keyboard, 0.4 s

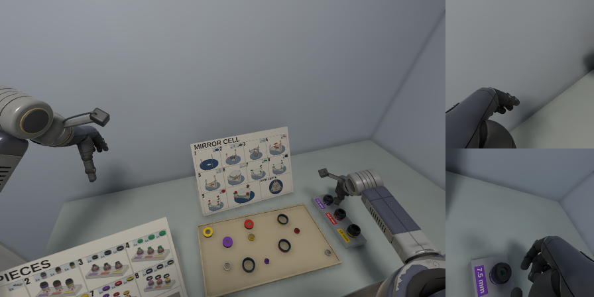R 444 629 475, 0 100 0, 49 0 87, 16, tips 17 25 106, 17 69 108, 6 44 74, -10 40 66, -22 38 59. L -332 352 382, 0 100 0, 24 0 -97, 96, tips 15 12 123, 21 -106 124, 4 -106 125, -13 -107 122, -28 -104 102. Base. Camera 717, 0 63 78, 100 0 0

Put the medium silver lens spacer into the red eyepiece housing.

R> d2 r3 s16 q16 x1
